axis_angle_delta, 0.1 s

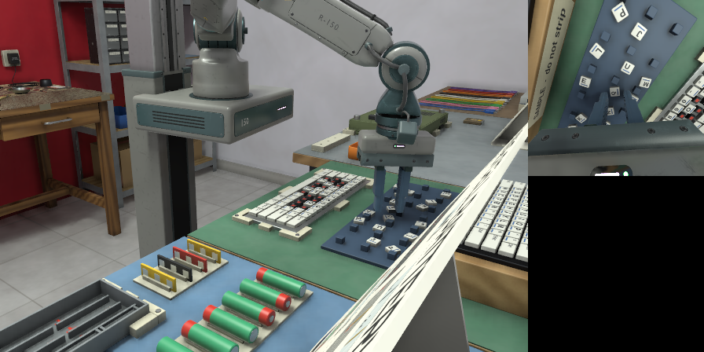R 570 -270 35, 0 1 -100, -90 -43 0, 24. Base. Camera 712 -972 324, -45 83 -33, 88 48 1

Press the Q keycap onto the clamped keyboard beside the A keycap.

position: 0.3 -0.1 -0.1; rotation: -0.45 -0.45 0.77 0.6
base: 0.0 0.0 0.0
